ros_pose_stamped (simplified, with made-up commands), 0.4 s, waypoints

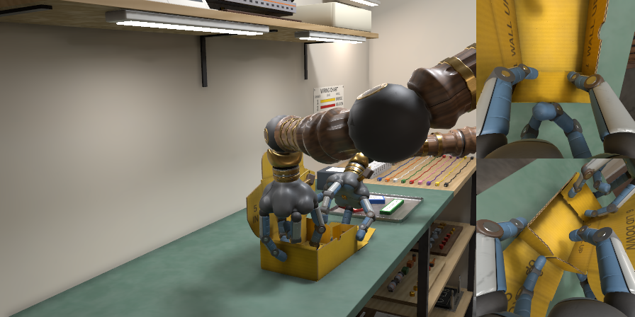R 698 -39 50, 8 76 -64, 100 -8 3, 147, tips 0 -85 179, 50 0 179, 1 82 178, -38 -5 181. L 702 181 56, 0 -12 -99, -75 -66 8, 49, tips 0 47 187, 60 0 180, 1 -22 179, 26 0 113. Base. Camera 203 1202 472, 52 -84 -17, -85 -53 -3
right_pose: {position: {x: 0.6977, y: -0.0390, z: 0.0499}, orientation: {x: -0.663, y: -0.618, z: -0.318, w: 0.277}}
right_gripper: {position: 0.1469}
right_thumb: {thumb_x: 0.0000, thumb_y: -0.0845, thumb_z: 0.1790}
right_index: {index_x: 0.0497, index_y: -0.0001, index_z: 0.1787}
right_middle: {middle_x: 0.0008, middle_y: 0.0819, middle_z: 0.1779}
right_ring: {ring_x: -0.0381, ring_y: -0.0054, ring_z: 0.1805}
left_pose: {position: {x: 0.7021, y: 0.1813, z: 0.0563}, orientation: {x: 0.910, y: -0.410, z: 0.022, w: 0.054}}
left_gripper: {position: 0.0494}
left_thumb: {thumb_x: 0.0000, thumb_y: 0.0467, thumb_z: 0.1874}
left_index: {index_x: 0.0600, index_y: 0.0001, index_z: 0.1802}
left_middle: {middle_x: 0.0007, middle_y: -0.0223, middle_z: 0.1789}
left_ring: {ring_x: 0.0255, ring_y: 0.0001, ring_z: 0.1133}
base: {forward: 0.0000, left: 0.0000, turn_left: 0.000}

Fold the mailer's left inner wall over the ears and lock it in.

right_pose: {position: {x: 0.6970, y: -0.0378, z: 0.0464}, orientation: {x: -0.659, y: -0.618, z: -0.322, w: 0.283}}
right_gripper: {position: 0.1320}
right_thumb: {thumb_x: 0.0000, thumb_y: -0.0797, thumb_z: 0.1800}
right_index: {index_x: 0.0500, index_y: -0.0003, index_z: 0.1787}
right_middle: {middle_x: 0.0024, middle_y: 0.0752, middle_z: 0.1781}
right_ring: {ring_x: -0.0494, ring_y: -0.0045, ring_z: 0.1828}
left_pose: {position: {x: 0.7024, y: 0.1804, z: 0.0554}, orientation: {x: 0.910, y: -0.410, z: 0.022, w: 0.055}}
left_gripper: {position: 0.0328}
left_thumb: {thumb_x: 0.0000, thumb_y: 0.0344, thumb_z: 0.1849}
left_index: {index_x: 0.0544, index_y: 0.0001, index_z: 0.1797}
left_middle: {middle_x: 0.0024, middle_y: -0.0211, middle_z: 0.1785}
left_ring: {ring_x: 0.0255, ring_y: 0.0001, ring_z: 0.1138}
